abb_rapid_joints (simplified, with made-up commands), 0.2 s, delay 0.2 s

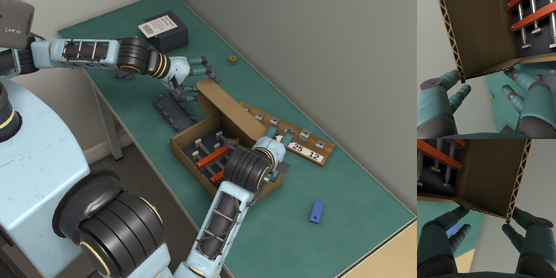R joints -4 13 3 136 18 -79 -1, 497 -233 994, 77 14 -62, 61 12 78, 53, tips 19 -33 130, 19 35 131, -19 35 131, -19 -35 131. L joints 50 39 -63 114 33 -58 38, 550 36 992, 66 -42 -63, -53 34 -78, 53, tips 19 34 131, 19 -36 131, -19 -35 131, -19 35 131. Torso joints 733. Base. Camera -49 -508 1777, 47 42 -78, 66 -75 -1
T_ROB_R: MoveAbsJ [-4.0,12.5,2.7,135.6,17.7,-79.3,-1.2], v10, fine, tool0;
T_ROB_R: g_MoveTo 52.7;
T_ROB_R: Set_thumb [18.9,-33.4,130.3];
T_ROB_R: Set_index [18.6,35.5,131.0];
T_ROB_R: Set_middle [-18.6,34.9,130.9];
T_ROB_R: Set_ring [-18.6,-34.9,130.9];
T_ROB_L: MoveAbsJ [50.0,39.2,-62.8,114.3,32.7,-58.5,37.9], v10, fine, tool0;
T_ROB_L: g_MoveTo 53.3;
T_ROB_L: Set_thumb [19.1,33.7,130.7];
T_ROB_L: Set_index [18.6,-35.8,131.3];
T_ROB_L: Set_middle [-18.6,-34.8,131.2];
T_ROB_L: Set_ring [-18.6,34.8,131.3];
Set_torso [733.4];
Set_base [0.0,0.0,0.0];

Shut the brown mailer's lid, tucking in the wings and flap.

T_ROB_R: MoveAbsJ [-9.0,19.7,6.0,131.2,38.8,-76.7,-17.7], v150, fine, tool0;
T_ROB_R: g_MoveTo 54.6;
T_ROB_R: Set_thumb [19.3,-35.2,131.3];
T_ROB_R: Set_index [18.6,34.8,131.0];
T_ROB_R: Set_middle [-18.6,34.7,130.8];
T_ROB_R: Set_ring [-18.6,-34.7,130.7];
T_ROB_L: MoveAbsJ [51.4,43.9,-68.0,110.4,54.5,-47.3,11.3], v150, fine, tool0;
T_ROB_L: g_MoveTo 53.9;
T_ROB_L: Set_thumb [18.7,35.0,130.6];
T_ROB_L: Set_index [18.6,-35.0,131.3];
T_ROB_L: Set_middle [-18.6,-35.1,131.2];
T_ROB_L: Set_ring [-18.6,35.2,131.3];
Set_base [0.0,-0.1,0.0];
